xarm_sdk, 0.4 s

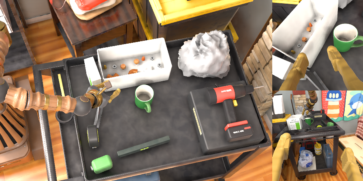R 337 -95 984, 19 98 -7, 92 -20 -32, 100. L 335 614 949, -42 66 -62, 84 54 0, 40. Camera 959 453 2438, -36 16 -92, 32 95 4
right.set_servo_cartesian([337.0, -94.7, 983.6, -101.3, -70.6, -0.4])
right.set_gripper_position(850)
left.set_servo_cartesian([335.1, 614.4, 949.1, 180.0, -51.3, 122.8])
left.set_gripper_position(342)

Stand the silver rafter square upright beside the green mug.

right.set_servo_cartesian([336.9, -94.6, 983.6, -101.2, -70.7, -0.4])
left.set_servo_cartesian([336.8, 577.9, 926.8, 180.0, -47.5, 143.3])
